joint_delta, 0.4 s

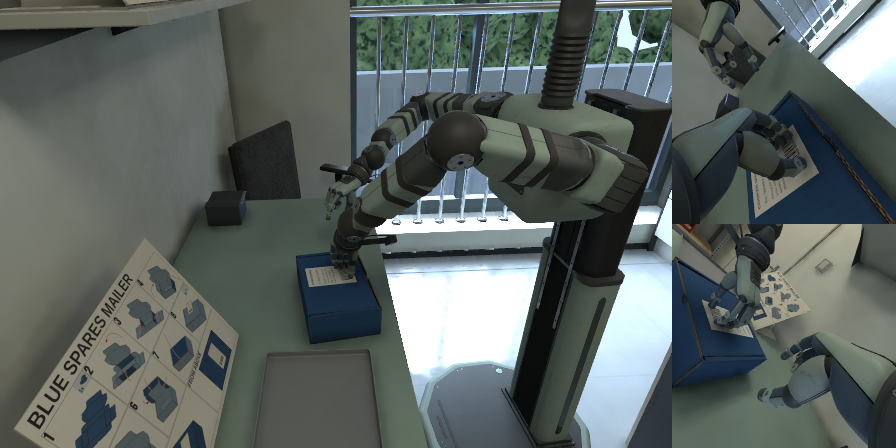R joints 72 73 89 122 13 14 -99, 495 -176 146, 33 26 -91, 71 57 42, 33, tips 13 8 105, 13 71 105, 5 37 62, -8 34 55. L joints 113 6 30 91 -6 -16 -75, 489 -16 85, 0 0 -100, -15 99 0, 30, tips 14 -17 105, 18 -59 105, 3 -60 105, -10 -61 102. Torso joints 734. Base. Camera 609 855 693, -9 -87 -48, -99 12 -2

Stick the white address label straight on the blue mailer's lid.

R500497500497501500501501t500500500i500500500m500499499r500500500 L447482496345491400504501t499499500i500498500m500498501r500500500 B500500500
